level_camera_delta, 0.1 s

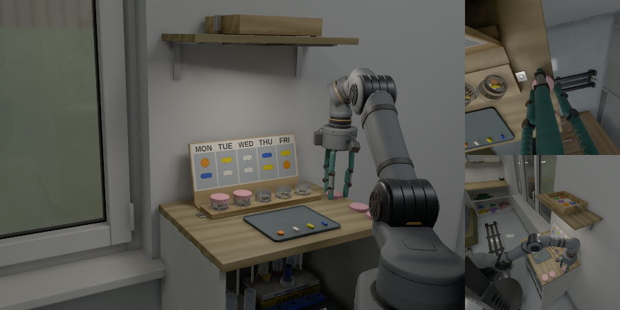R 313 438 1291, 0 100 0, 52 0 86, 50. Base. Camera 1253, 1 25 97, 100 -2 0

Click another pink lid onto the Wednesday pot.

R499492498500500500498 B500500500
